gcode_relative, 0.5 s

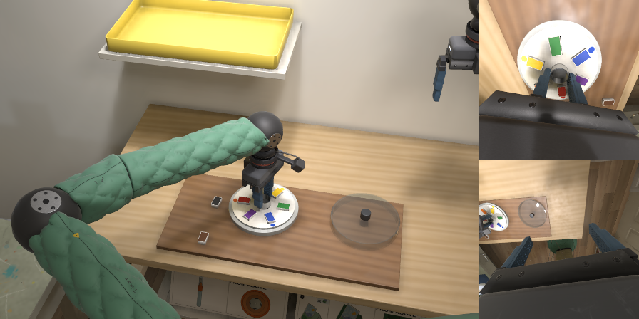R 739 -115 386, 0 0 -100, 0 -100 0, 110. L 755 293 58, 0 0 -100, -87 50 0, 33. Camera -256 251 1096, 74 7 -67, 7 -100 -2

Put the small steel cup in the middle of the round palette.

T1 G91 G1 X0.0 Y0.1 Z0.0
T2 G91 G1 X-0.2 Y0.0 Z-5.2 A0.0 B0.0 C0.0 S30.3
